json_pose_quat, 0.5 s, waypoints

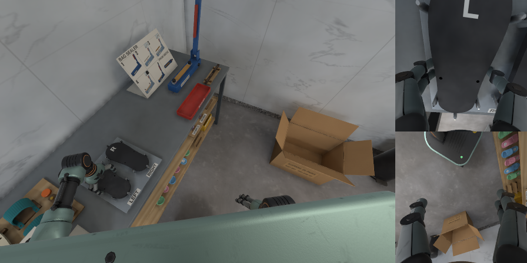R 165 -237 927, 6 0 -100, 85 53 5, 126, tips 0 -75 146, 12 74 147, -12 74 147. L 406 408 839, 0 -1 -100, 86 -51 1, 94, tips 0 56 145, 12 -55 147, -12 -55 147. Base. Camera 120 -8 1649, 54 -7 -84, -13 -99 0
{"right": {"position": [0.165, -0.237, 0.927], "rotation": [0.027, 0.484, 0.874, 0.015], "gripper": 0.126, "thumb": [0.000, -0.075, 0.146], "index": [0.012, 0.074, 0.147], "middle": [-0.012, 0.074, 0.147]}, "left": {"position": [0.406, 0.408, 0.839], "rotation": [0.003, 0.868, 0.497, 0.000], "gripper": 0.094, "thumb": [0.000, 0.056, 0.145], "index": [0.012, -0.055, 0.147], "middle": [-0.012, -0.055, 0.147]}, "base": [0.000, 0.000, 0.000]}

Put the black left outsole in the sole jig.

{"right": {"rotation": [0.025, 0.484, 0.874, 0.016]}, "left": {"position": [0.407, 0.408, 0.840], "rotation": [0.007, 0.868, 0.497, -0.001], "gripper": 0.105, "thumb": [0.000, 0.062, 0.145], "index": [0.012, -0.061, 0.147], "middle": [-0.012, -0.061, 0.147]}}
